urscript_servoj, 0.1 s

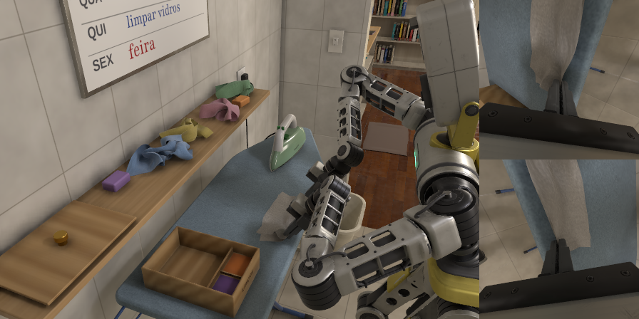R joints 106 33 -126 135 -137 68 32, 389 -99 908, 55 9 -83, 83 -10 54, 2. L joints 65 34 -83 129 -143 96 172, 403 79 908, 54 -3 -84, -83 10 -54, 2. Torso joints 405. Base. Camera 236 941 1653, 30 -81 -50, -94 -33 -2
servoj([1.8563, 0.5684, -2.1944, 2.3643, -2.3860, 1.1828, 0.5558]) # right
rq_move(250) # right
servoj([1.1401, 0.5926, -1.4455, 2.2569, -2.5013, 1.6762, 3.0081]) # left
rq_move(250) # left
set_torso([0.405])
set_base([0.000, 0.000, 0.0000])

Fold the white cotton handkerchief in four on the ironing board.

rq_move(203) # right
servoj([1.1369, 0.5985, -1.4450, 2.2619, -2.5078, 1.6687, 3.0110]) # left
rq_move(203) # left
